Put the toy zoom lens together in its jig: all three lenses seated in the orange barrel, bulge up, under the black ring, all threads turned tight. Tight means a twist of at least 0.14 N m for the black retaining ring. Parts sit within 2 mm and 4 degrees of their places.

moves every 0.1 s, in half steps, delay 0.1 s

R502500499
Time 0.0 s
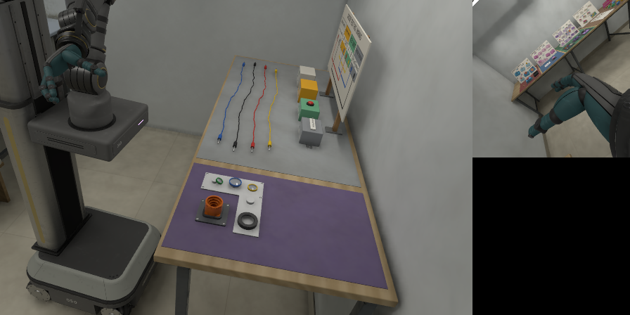C536 R435577402573521435431524431081t513490603i518589604m503590605e409559529

R501494498
R501480498e500482500
R501462498e500464500
R502444499e502450501
R502438499e504446501
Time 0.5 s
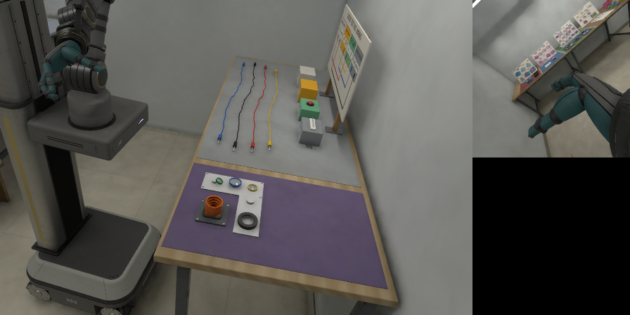C536 R435574402573520435431524431081t513490603i518589604m503590605e409557529

R502438499e504446501
R502444499e502446501
R501458498e496444499
R501476498e494460498
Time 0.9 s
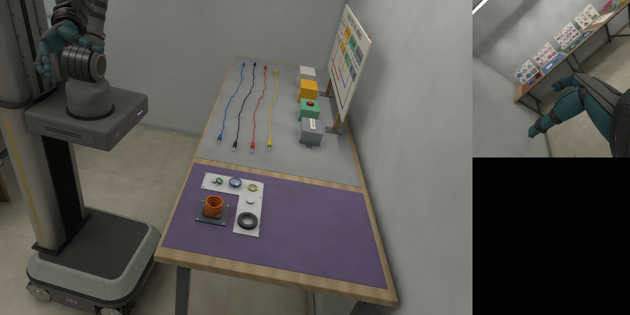C536 R435564402573520435431524431081t513490603i518589604m503590605e410548529

hold
hold
hold
B502500500
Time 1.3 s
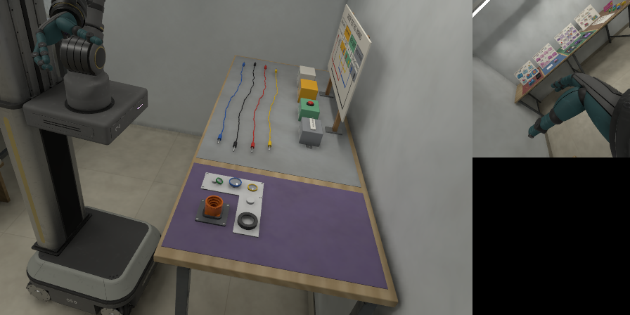C536 R435561402573520435432524431081t513490603i518589604m503590605e409543529

B511500500
B526500500
B540500500
B545500500
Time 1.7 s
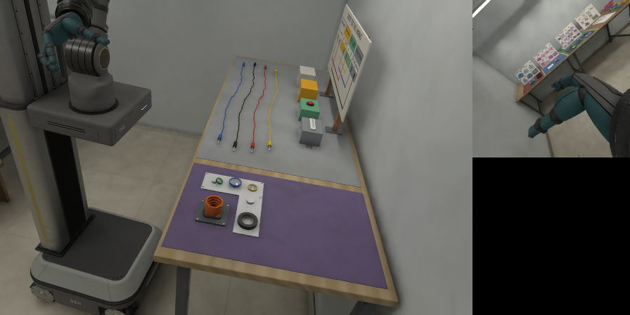C536 R443561400573520435432524431081t513490603i518589604m503590605e418543526

B539500500
B524500500
hold
hold
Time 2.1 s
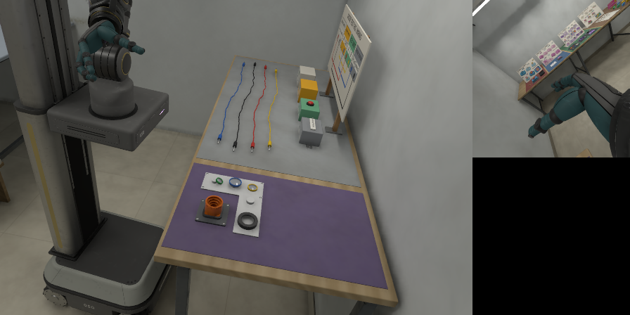C536 R455561397573521435431524431081t513490603i518589604m503590605e429543524

hold
hold
hold
Rm500499500
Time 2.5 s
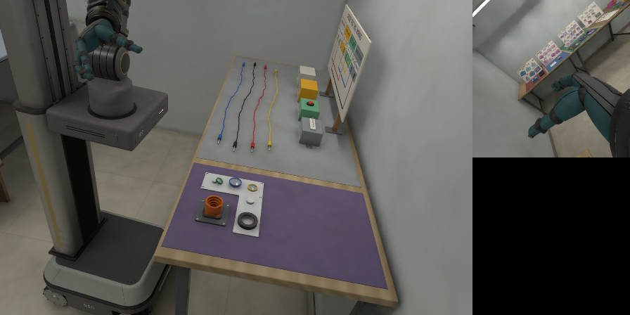C536 R454561397573520435431524431081t513490603i518589604m503590605e428543524

Ri498500500m500484499
Ri496500500m500463488
Ri496500500m501453468
Ri497500500m502464463
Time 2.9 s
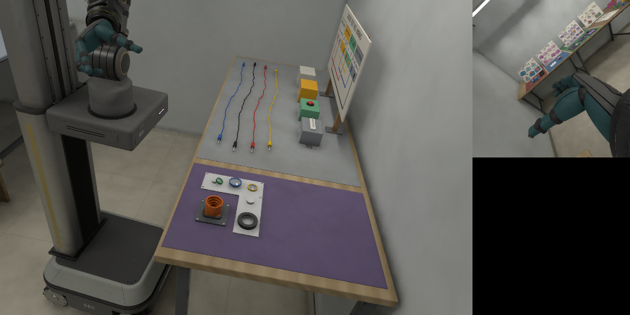C536 R454561397573520435431524431069t513490603i514589604m504552593e428543524

Rm501484473
Rm501496488
Rm500499494
Rm500500496
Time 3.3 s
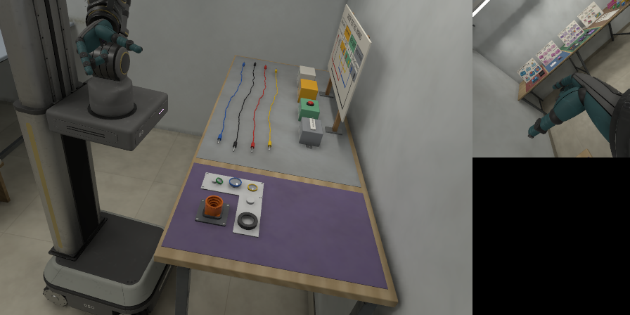C536 R454561397573520435431524431061t513489603i513589604m505537565e428543524

R504502501t500506501i500495501
R507508506t500511501i500489501
R509510506t500512501i500487501
Rt500512500i500487500
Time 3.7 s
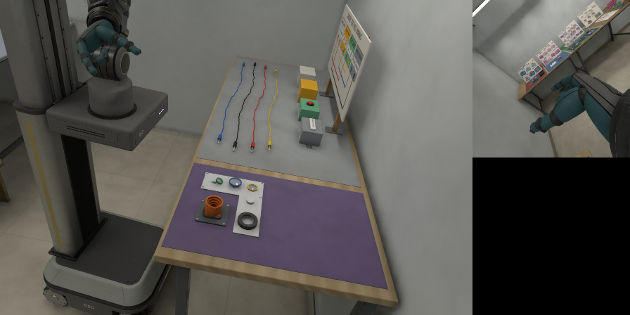C536 R455561398573520434431524431046t513499605i513578605m505537563e429544525

Rt500512500i500487500
Rt500512500i500488500
Rt500512500i500488500
Rt500510500i500489500
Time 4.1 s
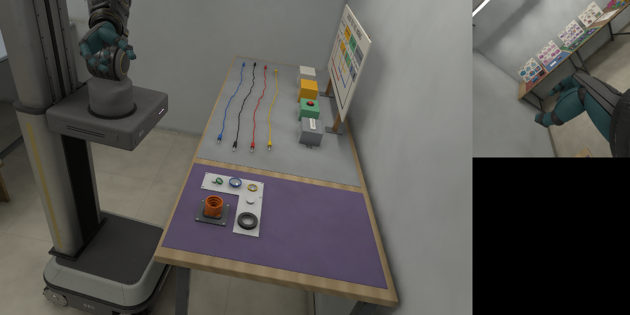C536 R455562398573520435431524431024t513513605i513563605m505537563e429544525

Rt500509500i500495500
Rt500501500i500498500
R502500499t501508498i501489497m500500499
R505500497t500502500i500498500m501500500
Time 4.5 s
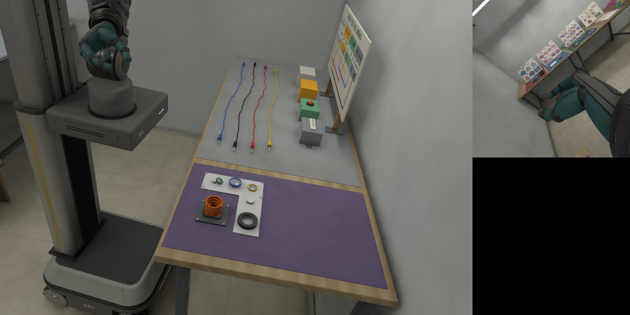C536 R455562398573520435431524431015t513519605i513558605m505537562e429544525

Rt500506499i500495499
Rt501516495i502487495m500500498
Rt500502500i500499500m499500500
Rt500496501i499507502
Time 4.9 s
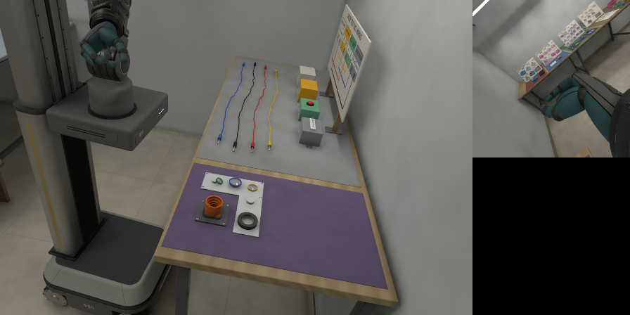C536 R455562398573520435431524431000t514532602i515545602m505537561e429544525

Rm500500501
Rt499495501
R507504498502498501500
R517514498504492501500
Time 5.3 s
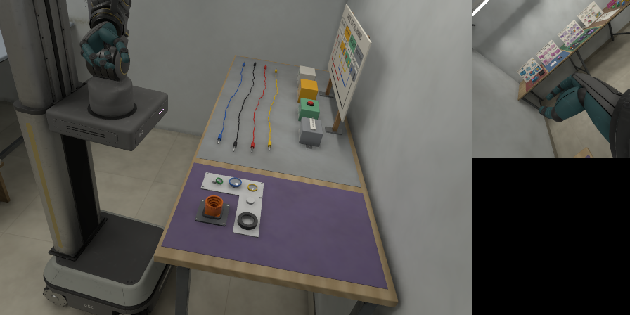C536 R455562398573521435432524431010t513524604i513555605m505537562e429544525

R536528497505486503500
R558548499509478505500e469482467
R581568501512470509500e467478452
R601590508515462512500e463474436
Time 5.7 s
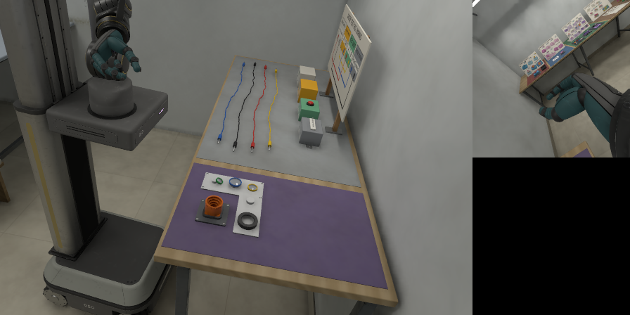C536 R464569398579525444439526425010t513523604i513556605m505537562e425541520

R617612521518456517500e463472420
R631638537520452524500e471474405
R637662559524448533500e489478394
R639680583525446540500e509486389
